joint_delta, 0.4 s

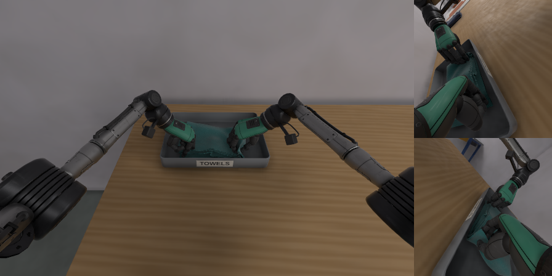R joints 63 24 -51 52 92 -71 -83, 613 -116 34, 14 10 -98, -1 100 10, 6, tips 17 41 122, 21 61 125, 4 62 125, -12 59 122, -28 60 109. L joints 65 11 -45 44 72 -79 -72, 605 83 20, 0 10 -100, -4 99 10, 0, tips 21 -44 80, 17 -48 125, 6 -43 74, -10 -40 66, -22 -39 59. Torso joints 260. Base. Head 0 36. Camera 134 0 520, 74 0 -67, 0 -100 0

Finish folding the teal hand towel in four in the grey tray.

R502503502502500496501494t500513495i500489497m501495498r500498500l500499500 L500498500496500501498500t500500500i499497501m500500500r500500500l500500501 B500500500
